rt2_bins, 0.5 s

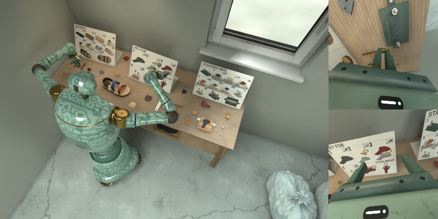R 565 -302 328, 82 0 -58, 1 -100 1, 99. L 488 460 129, -2 1 -100, -90 44 2, 11. Base. Camera -362 -730 1589, 44 19 -88, 39 -92 -1

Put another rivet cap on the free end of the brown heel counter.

0 128 128 128 128 128 128 25 147 57 128 127 128 54 255 128 128 128
